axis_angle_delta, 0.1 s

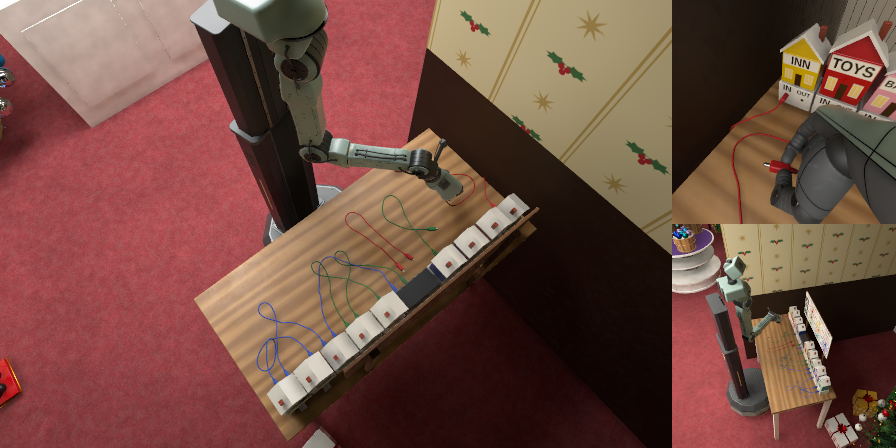R 481 259 73, -15 48 -87, 97 -11 -23, 1, tips 21 41 129, 24 68 131, 8 54 75, -13 51 67. Base. Camera 637 -549 1485, -26 28 -92, 80 60 -4

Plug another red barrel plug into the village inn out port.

position: 1.3 0.1 0.0; rotation: 0.00 0.09 -1.00 13.0; gripper: 0.0; thumb: 0.3 1.7 -0.9; index: 0.4 -1.7 -1.1; ring: 0.0 0.0 0.0
base: 0.0 0.0 0.0
